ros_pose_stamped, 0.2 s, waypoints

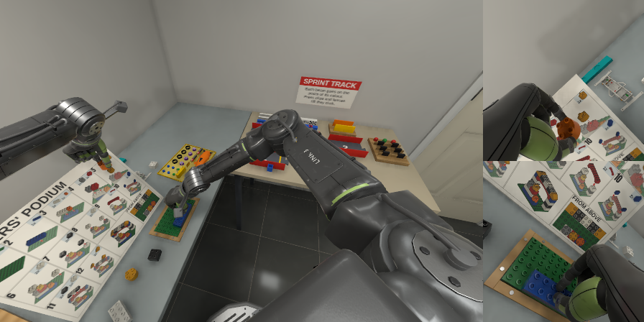R 516 -17 823, -1 -2 -100, 69 72 -2, 0, tips 14 37 123, 17 54 124, 7 45 63, -10 41 57, -22 41 52. L 653 136 1045, 0 0 -100, -81 -58 0, 13, tips 14 -29 124, 15 -69 125, 6 -45 62, -10 -43 56, -22 -42 51. Base. Camera 88 -41 1441, 62 -36 -70, -50 -87 0
right_pose: {position: {x: 0.5158, y: -0.0169, z: 0.8228}, orientation: {x: -0.373, y: -0.928, z: 0.011, w: 0.002}}
right_gripper: {position: 0.0000}
right_thumb: {thumb_x: 0.0140, thumb_y: 0.0369, thumb_z: 0.1229}
right_index: {index_x: 0.0166, index_y: 0.0535, index_z: 0.1242}
right_middle: {middle_x: 0.0065, middle_y: 0.0446, middle_z: 0.0635}
right_ring: {ring_x: -0.0096, ring_y: 0.0413, ring_z: 0.0572}
right_little: {little_x: -0.0216, little_y: 0.0406, little_z: 0.0515}
left_pose: {position: {x: 0.6535, y: 0.1360, z: 1.0446}, orientation: {x: -0.889, y: 0.457, z: -0.001, w: 0.001}}
left_gripper: {position: 0.0127}
left_thumb: {thumb_x: 0.0144, thumb_y: -0.0290, thumb_z: 0.1239}
left_index: {index_x: 0.0147, index_y: -0.0685, index_z: 0.1248}
left_middle: {middle_x: 0.0064, middle_y: -0.0449, middle_z: 0.0625}
left_ring: {ring_x: -0.0102, ring_y: -0.0429, ring_z: 0.0557}
left_little: {little_x: -0.0221, little_y: -0.0416, little_z: 0.0506}
base: {forward: 0.0000, left: 0.0000, turn_left: 0.000}

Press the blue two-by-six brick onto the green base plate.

right_pose: {position: {x: 0.5133, y: -0.0209, z: 0.8055}, orientation: {x: -0.373, y: -0.928, z: 0.014, w: 0.006}}
right_thumb: {thumb_x: 0.0162, thumb_y: 0.0469, thumb_z: 0.1201}
right_index: {index_x: 0.0177, index_y: 0.0460, index_z: 0.1212}
right_middle: {middle_x: 0.0065, middle_y: 0.0450, middle_z: 0.0627}
right_ring: {ring_x: -0.0097, ring_y: 0.0410, ring_z: 0.0574}
right_little: {little_x: -0.0211, little_y: 0.0402, little_z: 0.0518}
left_pose: {position: {x: 0.6555, y: 0.1361, z: 1.0433}, orientation: {x: -0.889, y: 0.457, z: 0.001, w: 0.000}}
left_gripper: {position: 0.0000}
left_thumb: {thumb_x: 0.0195, thumb_y: -0.0650, thumb_z: 0.1078}
left_index: {index_x: 0.0210, index_y: -0.0316, index_z: 0.1080}
left_middle: {middle_x: 0.0064, middle_y: -0.0449, middle_z: 0.0624}
left_ring: {ring_x: -0.0105, ring_y: -0.0423, ring_z: 0.0563}
left_little: {little_x: -0.0217, little_y: -0.0415, little_z: 0.0505}
base: {forward: 0.0000, left: -0.0001, turn_left: 0.000}
